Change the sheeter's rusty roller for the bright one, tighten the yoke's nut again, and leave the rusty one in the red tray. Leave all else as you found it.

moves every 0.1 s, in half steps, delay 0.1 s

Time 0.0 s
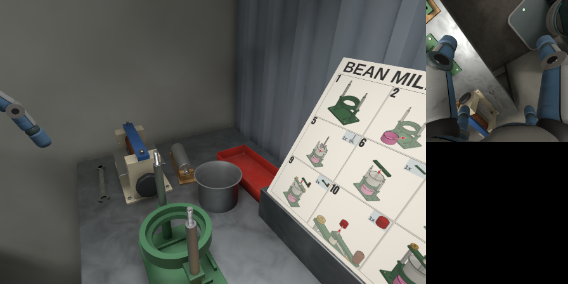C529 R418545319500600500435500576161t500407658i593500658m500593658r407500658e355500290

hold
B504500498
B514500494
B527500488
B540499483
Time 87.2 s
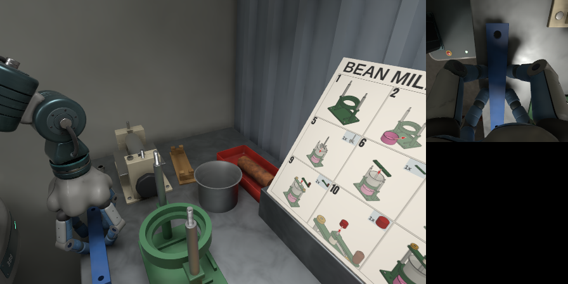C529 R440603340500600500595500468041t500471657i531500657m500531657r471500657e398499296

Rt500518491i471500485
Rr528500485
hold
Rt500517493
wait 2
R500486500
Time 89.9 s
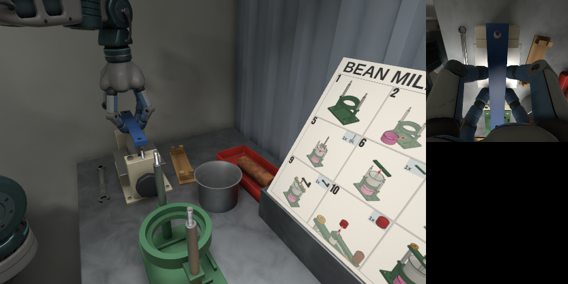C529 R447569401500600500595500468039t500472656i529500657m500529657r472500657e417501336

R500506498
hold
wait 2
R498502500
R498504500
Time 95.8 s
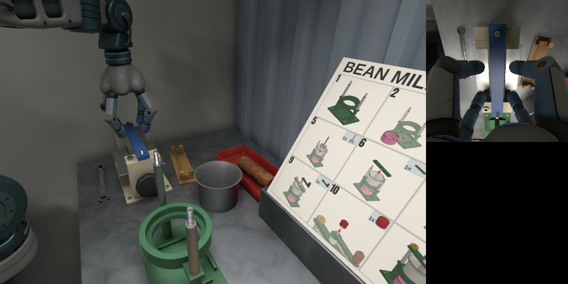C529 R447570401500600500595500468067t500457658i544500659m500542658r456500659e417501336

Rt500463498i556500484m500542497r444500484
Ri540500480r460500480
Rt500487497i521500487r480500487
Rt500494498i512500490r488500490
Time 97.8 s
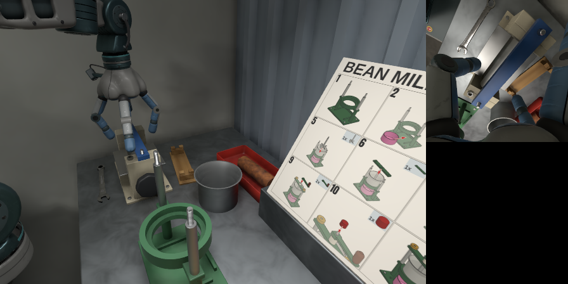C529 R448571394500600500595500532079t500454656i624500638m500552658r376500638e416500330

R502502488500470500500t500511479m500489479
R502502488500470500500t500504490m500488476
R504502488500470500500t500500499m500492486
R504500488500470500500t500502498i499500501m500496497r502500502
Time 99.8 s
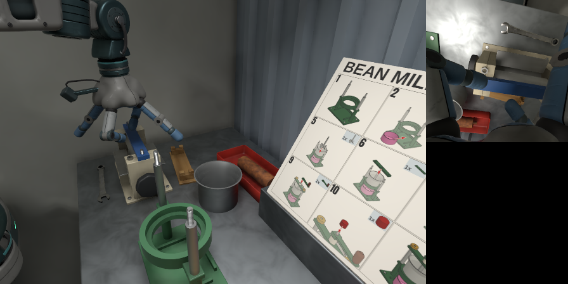C529 R450572382500600500510500600042t500469628i624500638m500530628r376500638e413499320

R502502488498470500500
R502500488498470500500
R502500488500470500500
R502502488500470500500
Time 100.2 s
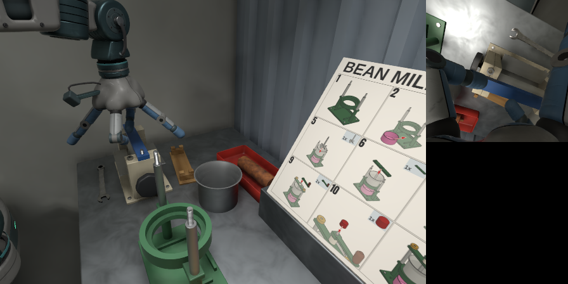C529 R451572379500600500487500599042t500469628i624500638m500530628r376500638e413499319

R502502488500470500500
R502500490500470500500
R502500488500472500500
R503500490500478500500
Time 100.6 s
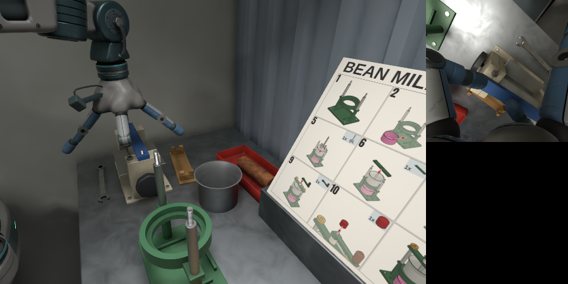C529 R451572377500600500465500594042t500469628i624500638m500530628r376500638e412499317

R503500496500488500500
hold
hold
R498504500500502500500t500509500m500490500
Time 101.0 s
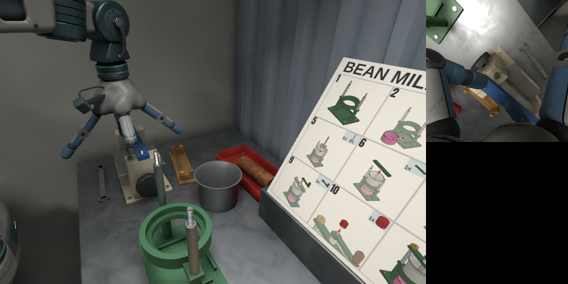C529 R452572376500600500455500589042t500469628i624500638m500530628r376500638e412499316

R500510500500504500500t500501499m500498499
R500512500t500504497i498500502m500494496r504500503
R500512500500504500500t500505500i499500500m500495500r499500500
R498512500t500505500m500496501r499500499
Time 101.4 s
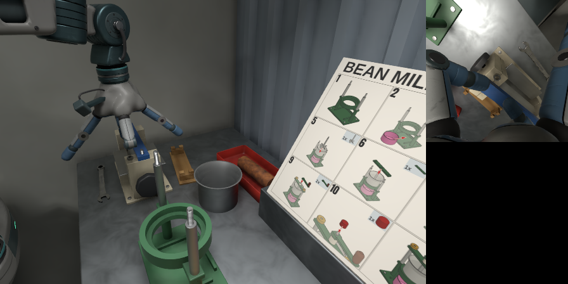C529 R452574376500600500457500590034t500473627i624500638m500526626r377500639e412499316

R500514500500504500500t500504501i501500499m500497502
R500516500t500501500m500499500
R500518500t500504497i498500502m500494496r504500503
R500518500t500503500i500500499m500497500r499500500
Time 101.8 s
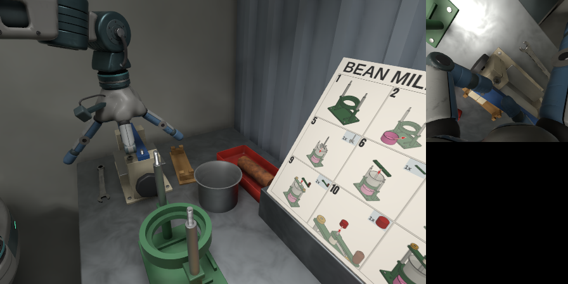C529 R452577376500600500459500591024t500478627i624500638m500521627r376500638e412499317

R500520500t500502499i498500501m500497498r502500502
R500520500t500499502i501500499m500501502r498500498
R500518500t500500501m500501502r499500499
R500514500
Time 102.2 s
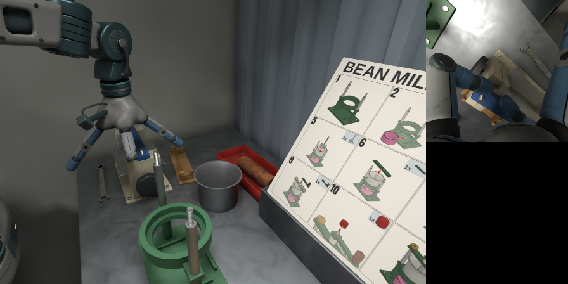C529 R452581376500600500459500591018t500481626i623500639m500518626r377500639e413500317

R500512500m500500501
R500510498
R500508498
R500504500
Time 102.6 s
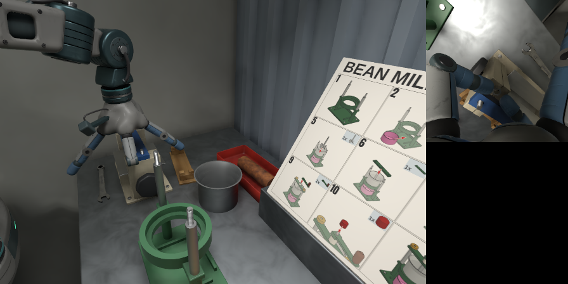C529 R452584376500600500459500591019t500481627i624500638m500519628r376500638e413500318

hold
hold
Rt500505500m500495500
R500502500
Rt500505500m500495500
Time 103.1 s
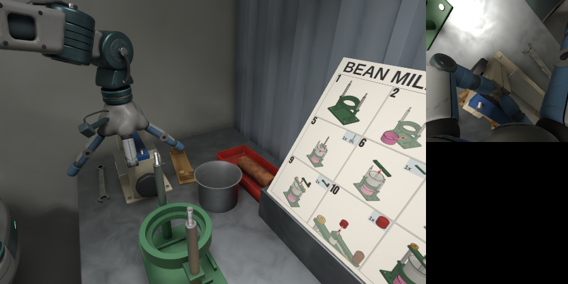C529 R452584376500600500459500591017t500482627i624500638m500518627r376500638e413500318

Rt500505500m500495500
Rt500500499m500499500
Rt500500498i496500504m500498497r504500504
Ri493500506r507500506
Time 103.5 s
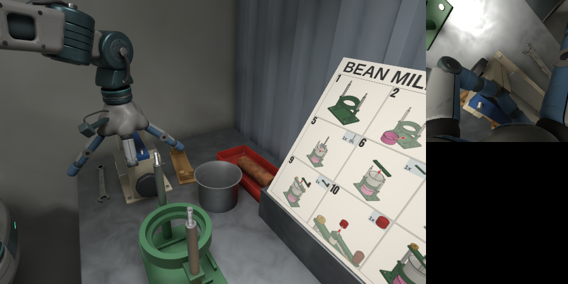C529 R452584376500600500459500591008t500486627i624500638m500513628r376500638e413500318

Rt500502499m500497498
Ri493500505r507500505
Ri493500505r507500505
Ri493500505r507500505
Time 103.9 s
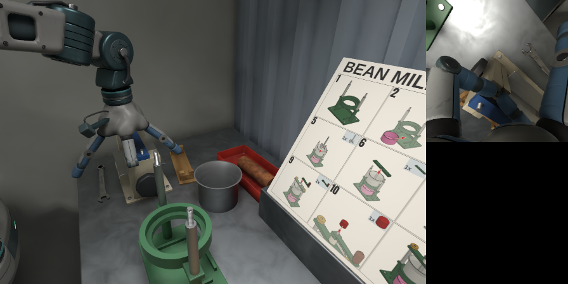C529 R452585376500600500459500591007t500487627i616500645m500513626r384500645e413500318

R500498500i493500505r507500505
R500492500i493500505r507500505
R500484500i494500504r507500504
R500480500
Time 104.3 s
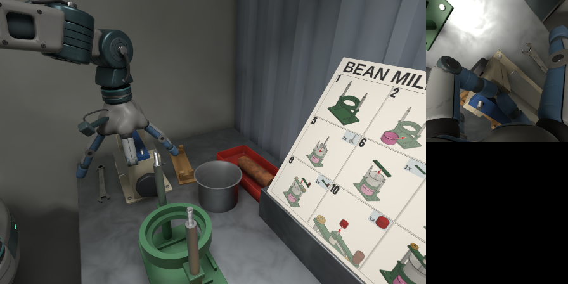C529 R452583376500600500459500591005t500487626i608500651m500512626r392500651e413500318

R500478500t500502499
R504470501500498500500i498500501m500498499r503500502
R510462502500492500500i498500501r503500502
R523472506500470500500i498500501r503500502
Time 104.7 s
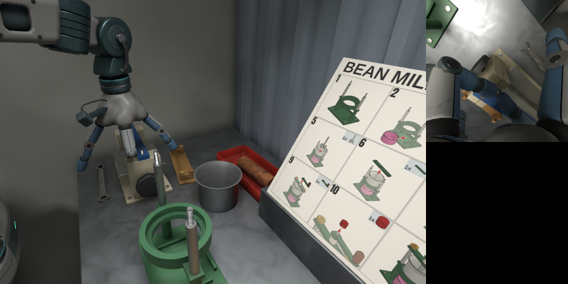C529 R452578376500600500458500591005t500488626i605500653m500512627r397500653e413499317

R535490507500450500500i497500501
R531506507500458500500m500497497r502500501
R520510503500478500500i497500501
R508508501
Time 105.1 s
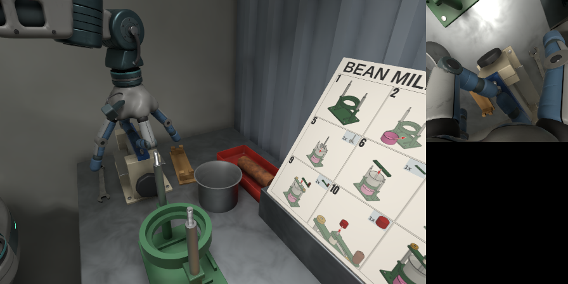C529 R458576377499600500435499576005t500488626i601500654m500512627r399500655e415500320

hold
R500500500500500498500
hold
hold
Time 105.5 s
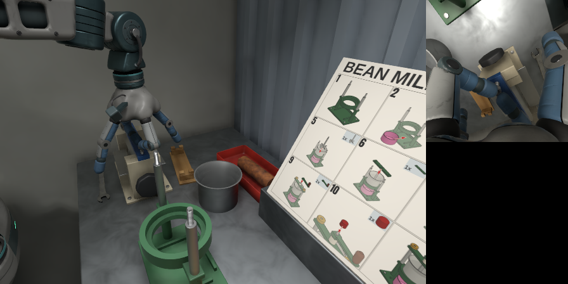C529 R459577377500600500434500575005t500488627i600500654m500512626r400500655e416500320

hold
R500502500
R500506500
R500508500
R500506500
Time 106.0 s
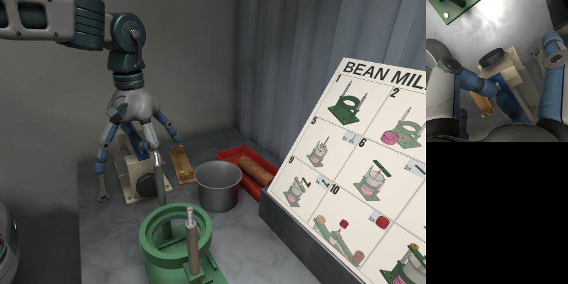C529 R459577377500600500434500575005t500488627i600500654m500512626r400500655e416500320

R500506500
R500506500
R500506500
R498506500t500501499m500498498
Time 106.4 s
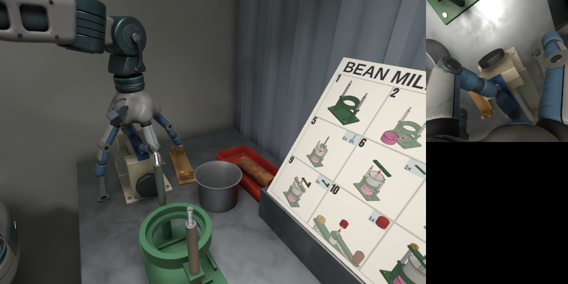C529 R459579377500600500434500575005t500488627i600500654m500512626r400500655e416500320

Rt500501500m500499500
Rt500499500m500501500
R500500500t500496500m500504500
Rt500495500m500505500
Rt500496500i511500494m500505500r489500494
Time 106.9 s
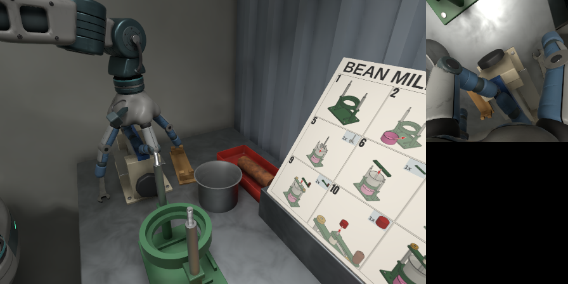C529 R459579377500600500434500575007t500487627i600500654m500513627r400500655e416500321

Rt500497501i514500492m500503501r485500491
Ri515500491m500502501r486500491
Ri513500491r489500492
Ri511500491r490500492
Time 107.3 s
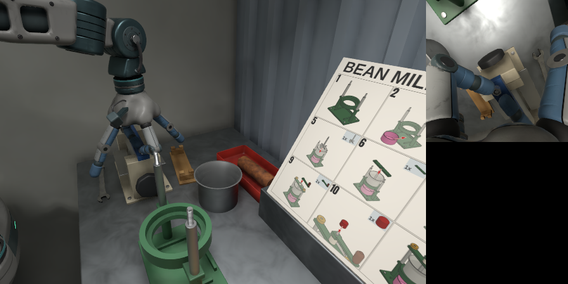C529 R459579377500600500434500575017t500482627i612500648m500517627r388500648e416500321

Rr492500493
Rr494500495
Ri502500498
hold
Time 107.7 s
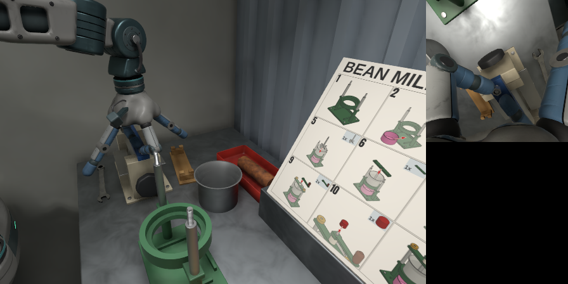C529 R459579377500600500434500575017t500482627i623500640m500518627r378500640e416500321

R500500500500480500500i501500499
R500502500500446500500
R500504500500420500500
R500504500500412500500
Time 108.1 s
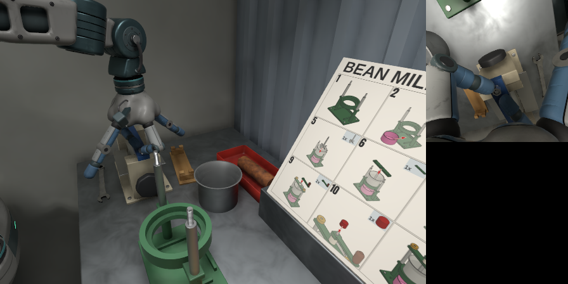C529 R459580377500600500421500562017t500482627i624500638m500518627r376500639e416500321

R500504500500410500500
R500504500500410500500
R500504500500430500500
R500502500500466500500
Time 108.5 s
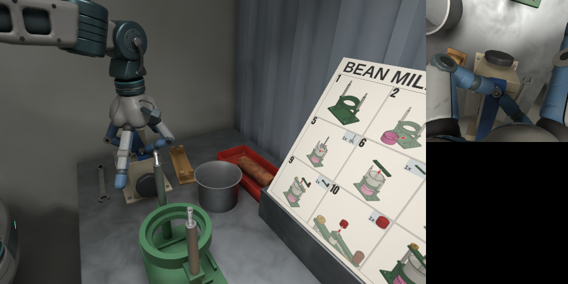C529 R459580377500600500400500501017t500482627i624500638m500518627r376500638e416500321

hold
hold
Rt500505500m500495500
hold
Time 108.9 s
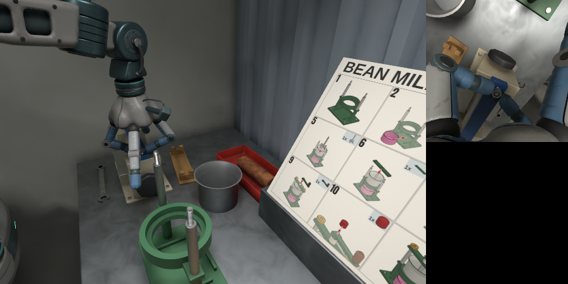C529 R459581377500600500401500485017t500482627i624500638m500518627r376500638e416501321

Rt500505500m500495500
Rt500500499
R500500500t500501498i499500501m500498497
Rt500503497i494500505m500496495r503500503
R500500500500508498500t500505496i493500506m500494494r507500506
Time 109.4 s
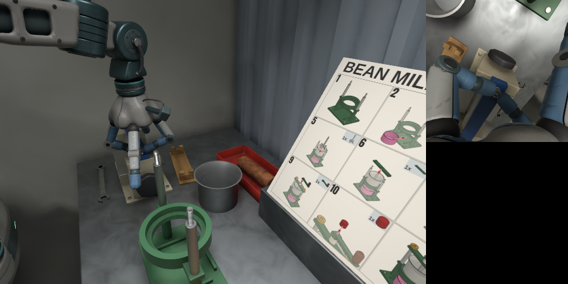C529 R459581377500600500401500486010t500485627i624500639m500514627r376500639e416501321

R500500500500546498500t500504497i493500506r507500506
R500500500500588500500i493500505r507500506
R500500500500610500500i493500505m500495496r507500505
R500500500500614500500i493500505r507500505
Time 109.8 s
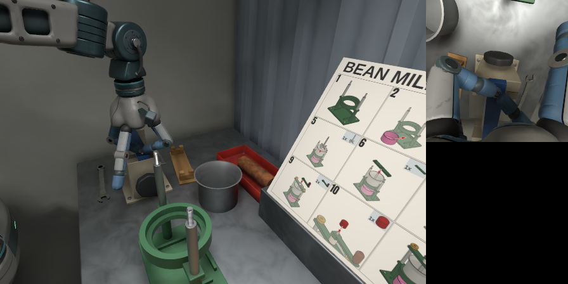C529 R459581377500600500404500528008t500486627i615500646m500513626r384500645e416500321

R500500500500614500500i493500505r507500505
R500502500500612502500i493500505r507500505e504502499
R500502500500612502500i493500504r506500504
R500500500500612500500r502500501
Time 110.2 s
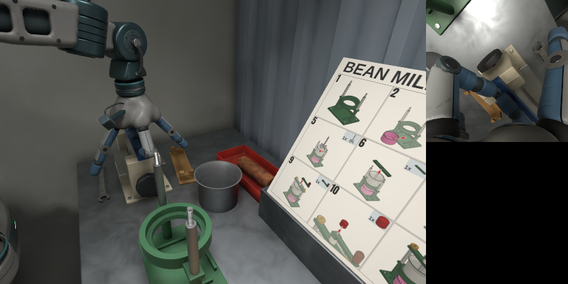C529 R459581377500600500457500590008t500486627i607500652m500513626r392500651e416500321

R502502500500614500500r499500499
R500500500500614500500t500503498m500496497r499500499
R500500500500614500500t500501499i501500500m500499499
R500502500500598500500t500499500m500501500r501500501
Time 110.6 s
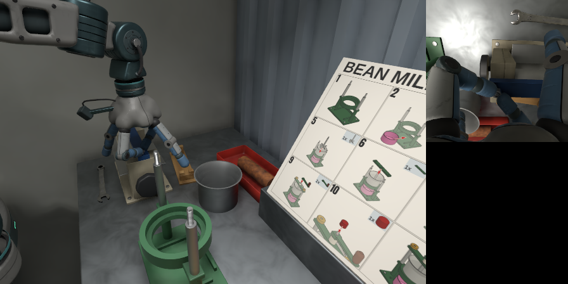C529 R459581377500600500538500592008t500486627i603500653m500513626r393500651e416500322

R500500500500520500500t500497500m500503500
R500500500500436500500t500497500m500503500
R500500500500394500500
R500500500500386500500i501500499r499500499
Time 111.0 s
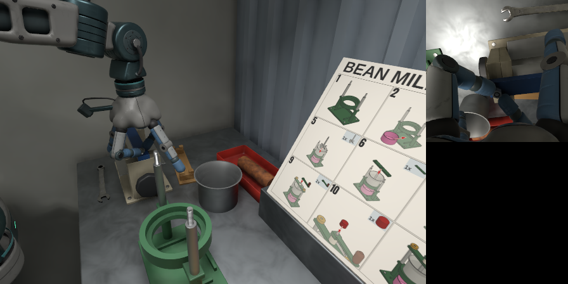C529 R459581377500600500536500593014t500483627i604500653m500516627r394500652e415500322

R500500500500386500500t500499500i509500494m500501500r493500495
R500500500500386500500i510500493m500501500r492500495
R500500500500386500500i512500491r490500492
R500500500500386500500t500499501i511500491r490500492
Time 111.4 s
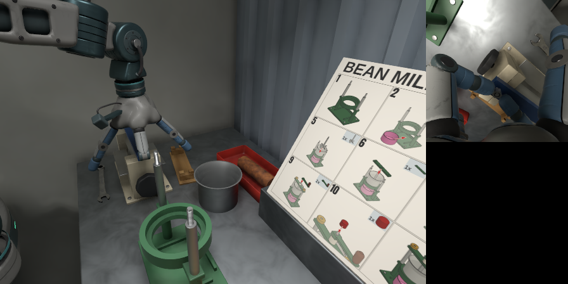C529 R459581377500600500454500589016t500482627i612500648m500517627r388500648e416500321

R500500500500388500500i510500492
R500500500500388500500t500505501i507500494m500495501r493500493
R500500500500386500500t500505500
R500500500500402498500t500505500
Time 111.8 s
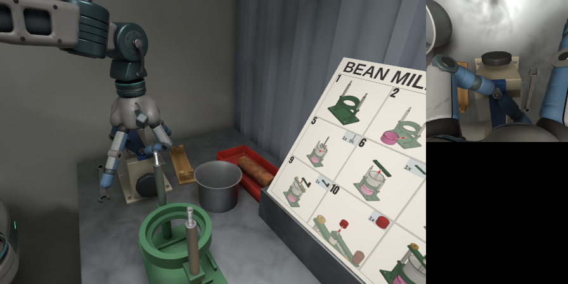C529 R459581377499600500403499526013t500484628i623500639m500516628r378500640e416500321

R500500500500480498500t500501499m500499499
R500500500500564500500t500501497i499500501m500497496r500500501e503504496
R500500500500606500500t500503496i495500504m500495494r503500503
R500500498500614500500t500504496i493500506m500494494r506500505
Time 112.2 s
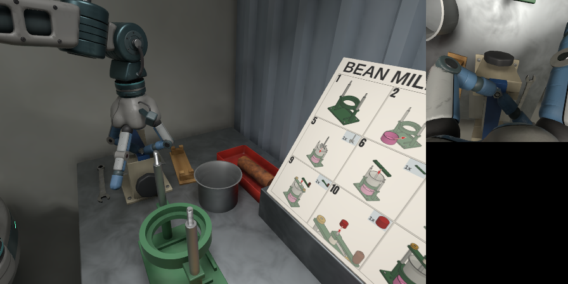C529 R459581377500600500404500528010t500486627i624500639m500514627r376500638e416500321

R500500500500614500500t500503498i493500506r507500506
R500498500500614500500t500503498i493500505r507500505
R500498500500614500500i493500505r507500505
R500498500500614500500i493500505r507500505
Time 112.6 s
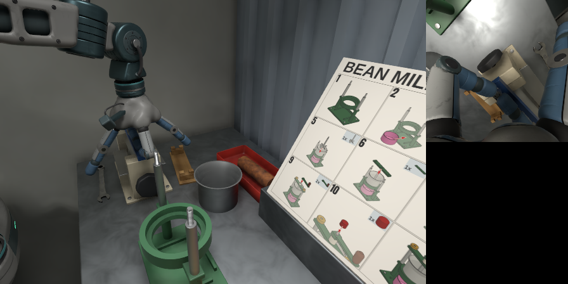C529 R459581377501600500457500590009t500486627i615500646m500514627r384500645e416500321

R500500500500612500500i493500505r507500505
R500500500500612500500i495500503m500496497r505500503
R500500500502614500500t500501499i501500499m500499499r499500499
R500498500502598500500t500499500i505500497m500501500r495500497
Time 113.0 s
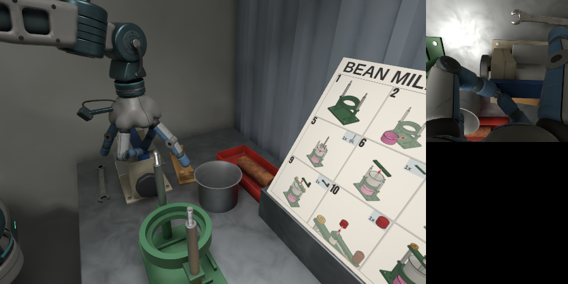C529 R459581377501600500538500593009t500486627i608500651m500514627r392500650e416500322

R500498500500520502500t500497500i505500497m500503500r495500497
R500500500500436502500t500497500m500503500
R500500500500394500500
R500500500500386500500i501500499r499500499
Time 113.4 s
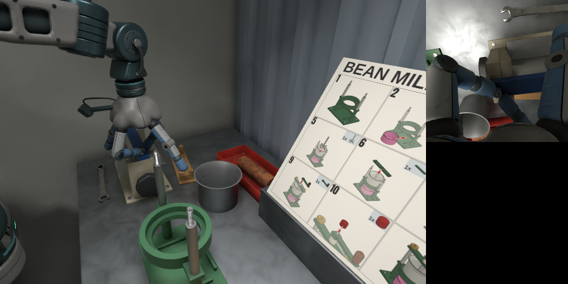C529 R459581377500600500536500593015t500483627i613500648m500517627r387500647e415500322

R500500500500386500500t500499500i506500495r494500496
R500500500500386500500i508500493m500501500r492500494
R500500500500386500500i509500493r492500494
R500500500500388500500i506500495
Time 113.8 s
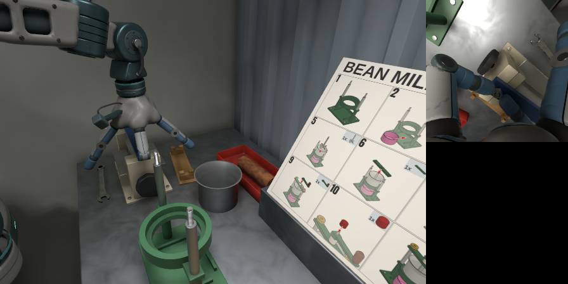C529 R459581377500600500454500589017t500482627i618500643m500518627r380500642e416500322

R500500500500388500500i504500497r497500497e503506494
R500500500500386498500t500505500i502500498m500495500r498500498
R500500500500386498500
R500500502500402500500m500495500
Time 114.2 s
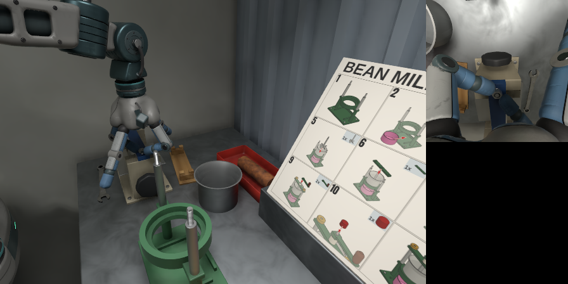C529 R459581377500600500403500525013t500485627i624500638m500516627r377500639e416501321

R500500500500480500500t500500499m500499499
R500500498500564500500t500501498i498500501m500498497r501500501
R500500500500608500500t500503497i495500505m500495495r505500504
R500500500500614500500i493500506m500494495r507500506
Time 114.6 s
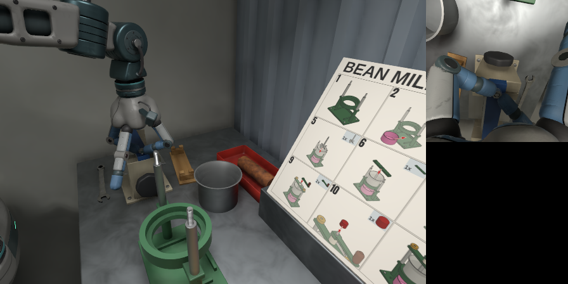C529 R459581377500600500404500528010t500486627i623500639m500515627r377500639e416501321

R500500500500614500500i493500505r507500506
R500500500500614500500t500503498i493500505r507500505
R500500500500614500500i493500505r507500505e502502498
R500500500500614500500i493500505r507500505
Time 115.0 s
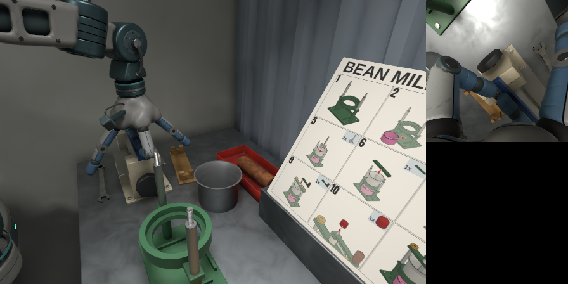C529 R459581377500600500457500590008t500487626i615500646m500514626r386500646e416500321

R500500500500612500500i493500505r507500505
R500500500500612502500t500502499i496500503m500496497r505500503
R500500500500612500500t500501499i501500499m500499499r499500499
R500500500500606500500t500499500i504500497m500501500r495500497
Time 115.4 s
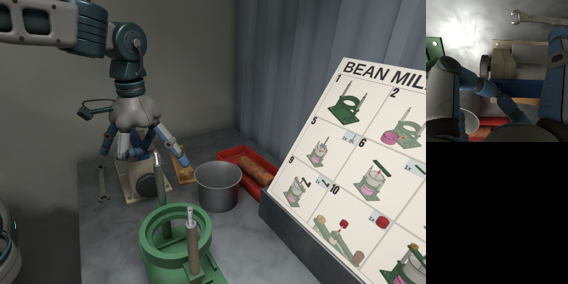C529 R459581377500600500538500593008t500487626i608500651m500513626r393500651e416500321

R500500500500568500500t500497500m500504500
Rt500497500
hold
Ri502500499r498500498
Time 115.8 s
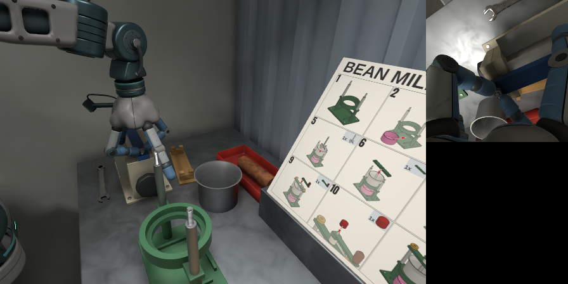C529 R459581377500600500571500570015t500484626i612500648m500517626r387500648e415500322

Rt500499501i507500495m500501501r496500497
R500500500500476500500t500499501i509500493r492500493
R500500500500432500500t500499501i509500493r492500493
R500500500500398500500t500499500i506500495r493500494
R500500500500386500500i504500497
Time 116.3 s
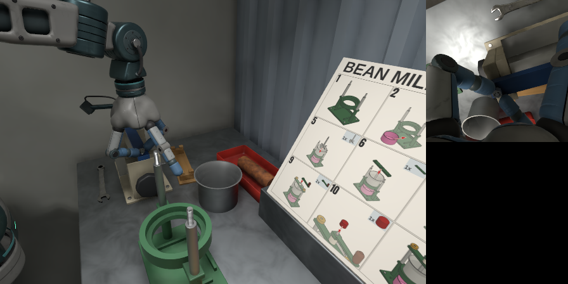C529 R459581377500600500554500584016t500483627i620500642m500518627r381500642e415500322

R500500500500386500500r497500498
R500500500500388500500i501500499
R500502500500388500500
R500502500500386500500
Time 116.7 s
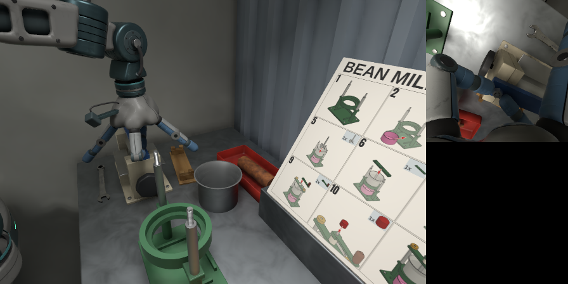C529 R459581377500600500474500596017t500482627i624500639m500518627r376500638e416500321

R500500500500386500500
R500500500500388500500
R500500500500388500500t500505500m500495500
R500500500500388498500
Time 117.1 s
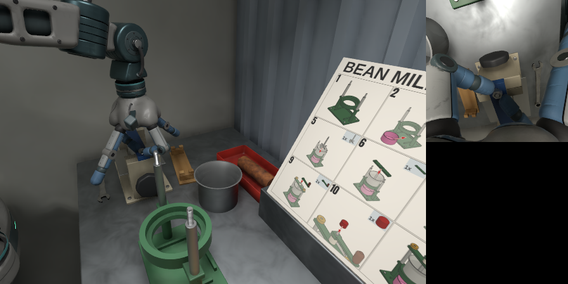C529 R459581377500600500411500545017t500482627i624500638m500518627r376500638e416500321

R500500500500436498500t500505500m500495500
R500500500500526500500t500501500m500499500
R500500500500590500500t500501498i499500500m500498497r501500501
R500500500500612500500t500502497i496500503m500495495r504500503e502502498
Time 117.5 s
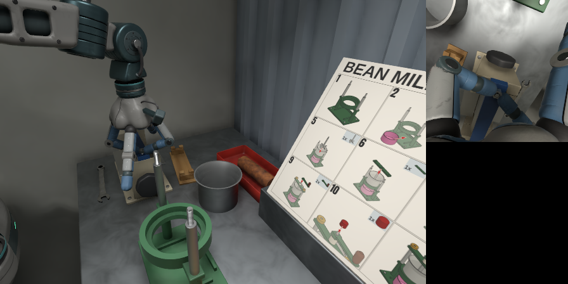C529 R459581377500600500400500508010t500486628i624500638m500515628r376500638e416500321

R500500500500614500500t500504496i493500506m500493494r507500506
R500500500500614500500i493500505m500494495r507500506
R500500500500614500500i493500505r507500505
R500498500500614500500i493500505r507500505
